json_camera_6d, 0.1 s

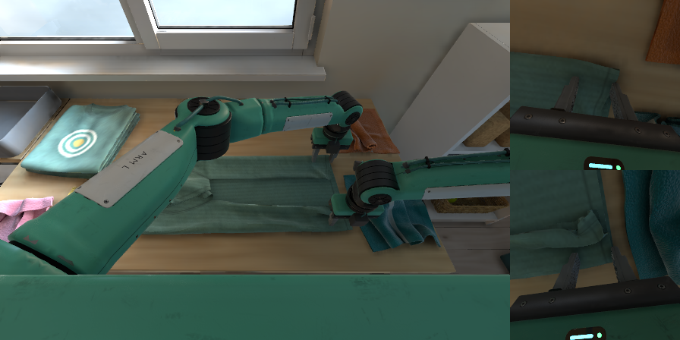R 245 144 608, 0 58 82, 100 0 0, 48. L 230 -40 736, -1 58 81, 100 3 -1, 48. Base. Head 0 54. Camera 1357, 0 -58 -81
{"right": {"position": [0.245, 0.144, 0.608], "rotation": [0.003, -0.818, 0.575, 1.000, 0.002, -0.003], "gripper": 0.048}, "left": {"position": [0.230, -0.040, 0.736], "rotation": [0.032, -0.814, 0.580, 0.999, 0.030, -0.013], "gripper": 0.048}, "base": [0.000, 0.000, 0.000], "head": [0.000, 0.948]}

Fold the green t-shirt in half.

{"right": {"position": [0.243, 0.145, 0.612], "rotation": [0.003, -0.815, 0.579, 1.000, -0.001, -0.006], "gripper": 0.048}, "left": {"position": [0.228, -0.039, 0.740], "rotation": [0.036, -0.816, 0.576, 0.999, 0.034, -0.015], "gripper": 0.048}, "base": [0.000, 0.000, 0.000], "head": [-0.001, 0.948]}
